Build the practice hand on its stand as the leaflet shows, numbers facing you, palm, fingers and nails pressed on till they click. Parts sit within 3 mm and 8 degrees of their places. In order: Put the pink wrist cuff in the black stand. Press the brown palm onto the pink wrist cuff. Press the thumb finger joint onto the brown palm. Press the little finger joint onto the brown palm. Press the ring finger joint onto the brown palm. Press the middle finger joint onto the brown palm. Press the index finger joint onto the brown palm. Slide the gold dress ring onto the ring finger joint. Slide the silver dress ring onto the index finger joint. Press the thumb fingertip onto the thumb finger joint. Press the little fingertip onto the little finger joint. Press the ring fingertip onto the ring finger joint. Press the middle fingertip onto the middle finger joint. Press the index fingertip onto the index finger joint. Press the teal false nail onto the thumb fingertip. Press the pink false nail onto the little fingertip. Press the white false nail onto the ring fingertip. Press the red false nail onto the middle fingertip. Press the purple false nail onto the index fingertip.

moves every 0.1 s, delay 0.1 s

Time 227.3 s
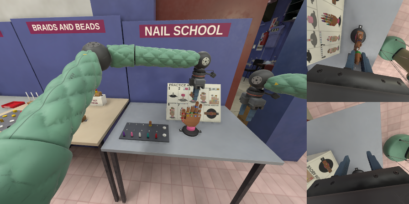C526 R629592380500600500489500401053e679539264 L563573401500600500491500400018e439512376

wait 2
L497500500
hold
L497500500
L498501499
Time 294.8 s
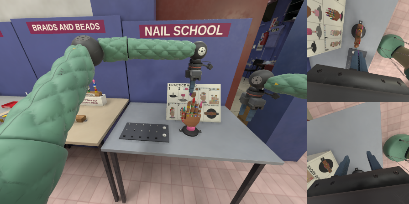C526 R629593380500600500489500401053e679539264 L556562401499600500491500400001e433507373

L499511498
L498519498500499500500
L498520499
L498516500
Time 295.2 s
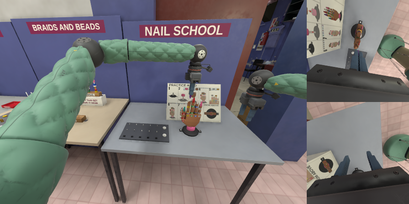C526 R629593380500600500489500401053e679539264 L556567400499600500492500400001e433509374

L499514499e503506503
L499512499e503505502
L499510500e503506503
L498510501e503507503
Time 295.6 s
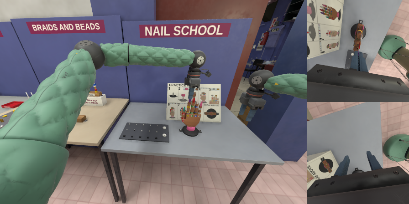C526 R629592380500600500489500401053e679539264 L556573400499600500492500400001e433511375

L498509501e503506503
L499509500e503506503
L499509499e503506503
L499510499e503507503
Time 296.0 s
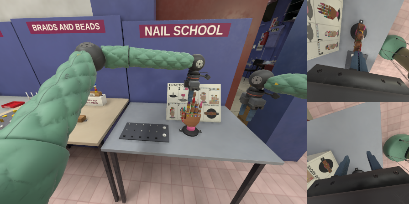C526 R629593380500600500489500401053e679539264 L556576401499600500492500400001e433513376

Le503506502
hold
hold
hold
